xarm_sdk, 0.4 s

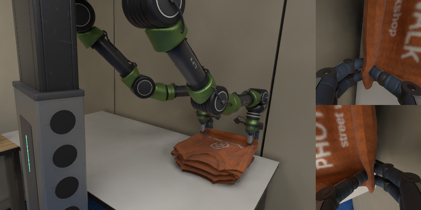R 730 -235 94, 46 9 -88, 86 19 47, 3, tips 0 -8 142, 12 11 145, -12 12 145. L 682 -3 93, 46 9 -88, -86 -18 -47, 2, tips 0 8 141, 12 -11 145, -12 -11 145. Base. Camera -304 -679 510, 65 72 -24, 74 -67 4
right.set_servo_cartesian([730.1, -234.9, 93.9, 152.2, 0.2, 102.0])
right.set_gripper_position(18)
right.move_thumb(0.0, -8.1, 141.7)
right.move_index(11.5, 11.2, 145.3)
right.move_middle(-11.5, 12.3, 145.2)
left.set_servo_cartesian([681.7, -3.4, 92.6, -151.9, -0.2, -78.0])
left.set_gripper_position(10)
left.move_thumb(0.0, 7.8, 141.4)
left.move_index(11.5, -10.7, 144.8)
left.move_middle(-11.5, -10.8, 144.7)
base.move(0.0, 0.0, 0.0)

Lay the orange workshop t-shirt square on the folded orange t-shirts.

right.set_servo_cartesian([735.8, -234.1, 89.3, 154.3, 0.1, 101.9])
right.set_gripper_position(0)
right.move_thumb(0.0, 14.7, 128.2)
right.move_index(11.5, -8.9, 135.6)
right.move_middle(-11.5, -8.6, 135.3)
left.set_servo_cartesian([687.3, -1.9, 89.1, -153.7, -0.2, -78.0])
left.set_gripper_position(0)
left.move_thumb(0.0, -13.4, 128.4)
left.move_index(11.5, 8.5, 135.1)
left.move_middle(-11.5, 8.5, 135.1)
